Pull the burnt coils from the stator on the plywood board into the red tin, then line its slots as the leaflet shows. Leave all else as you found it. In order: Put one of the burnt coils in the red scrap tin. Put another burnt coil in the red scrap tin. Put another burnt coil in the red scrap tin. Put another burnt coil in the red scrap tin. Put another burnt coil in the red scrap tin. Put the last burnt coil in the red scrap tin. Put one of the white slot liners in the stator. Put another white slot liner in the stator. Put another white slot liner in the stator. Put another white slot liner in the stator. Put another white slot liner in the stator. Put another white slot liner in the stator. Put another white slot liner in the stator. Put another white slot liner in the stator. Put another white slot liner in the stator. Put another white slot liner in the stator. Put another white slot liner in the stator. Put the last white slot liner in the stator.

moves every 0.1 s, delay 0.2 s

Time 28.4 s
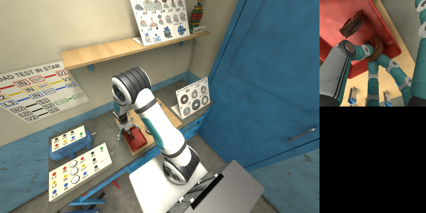C548 R435701361500600500442500582012t500487645i589471645m508513645r492513645l412471645e478554323

Rt500503499m499497499r501497499
R501500500t500499500m501500500r500501500
R501500499m501500500
R502500499t500500498m501501499r499501499
Rt500500499
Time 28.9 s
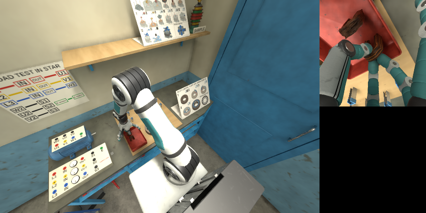C548 R435701361500600500442500582016t500485647i589471645m509514646r492514646l412471645e478554323

R501494500t500496499i503499499m503503500r497503500l497499499
R503487500t500491500i512496493m506507500r493507500l487496493
R511482501500502500500t500490500i516495491m506507501r494506501l484495491
R522483502500503500500t500493501i516495490m504504501r496504501
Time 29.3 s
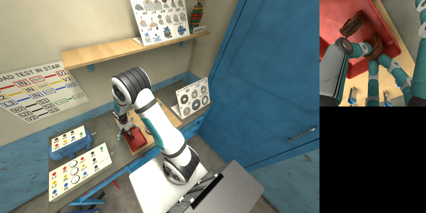C548 R435700361500600500442500582021t500482646i590471644m510515646r490516646l410471644e478554323

R536488504500505500500t500498501i513496491l489496492
R548495506500507500500i509497493l491497493
R554498506500508500500l492497494
R555499506500508500500i503499497
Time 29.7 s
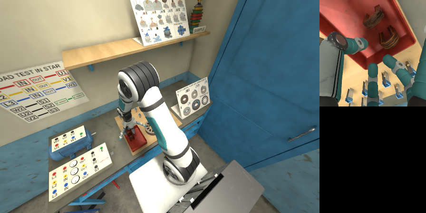C548 R446694362500600500447500585035t500474646i609465633m515521646r485521646l394466635e485548321

R554499506500508500500l498499498
R554500506500508499500
R554500506500508499500i502499498l498499498
R551500506501507499500
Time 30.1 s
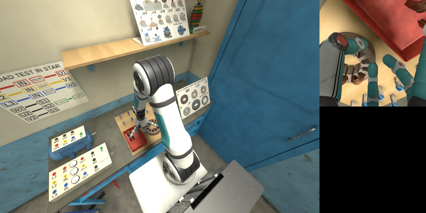C548 R471694365499600500459500591035t500475647i611464631m515521647r485521646l389464631e499543322

R539504504501505499500
R525507502500504499500i501500499l499500499
R512505501
hold
